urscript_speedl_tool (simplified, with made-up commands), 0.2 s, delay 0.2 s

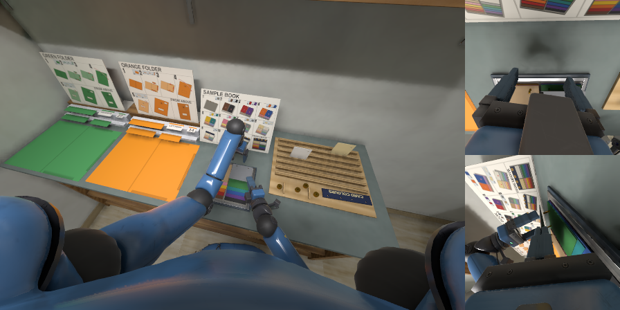R 80 663 332, -20 25 95, -7 96 -27, 1. L 17 669 474, 1 100 8, 91 2 -41, 94. Base. Camera 731, 0 81 58, 100 0 0

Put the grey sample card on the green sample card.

right: speedl(in_tool([0.004, 0.016, 0.015, 0.00, 0.00, 0.00]), a=5)
right: rq_move(254)
left: speedl(in_tool([0.000, 0.000, 0.000, 0.00, 0.00, 0.00]), a=5)
left: rq_move(0)
set_base([0.000, 0.000, 0.00])
